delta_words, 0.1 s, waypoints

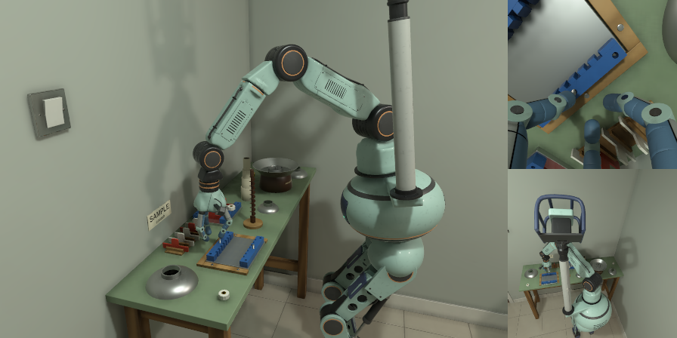R -141 573 1033, -2 100 0, -100 -2 4, 32, tips 0 -29 147, 19 11 147, -18 10 147. Base. Camera 634, -1 33 94, 100 2 0

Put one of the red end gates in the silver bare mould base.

R left 32 up 12 near 2 ccw 20 close 2t500502499i499499499m501499499 B499500500
